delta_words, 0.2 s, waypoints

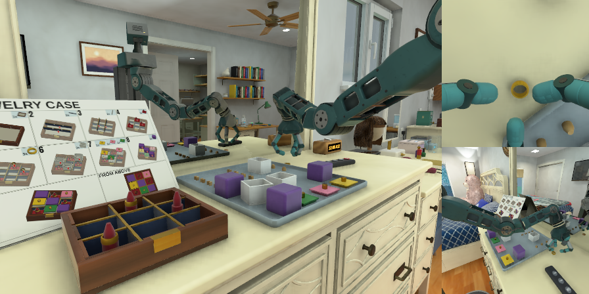R 280 197 1003, 1 100 1, -62 1 -79, 39, tips 0 -28 137, 24 14 137, -24 14 137. Base. Camera 238, 0 15 99, 100 2 0

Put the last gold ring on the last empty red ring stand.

R left 10 down 4 near 4 cw 7 close 4t500502500i497498500m502498500 B500500500
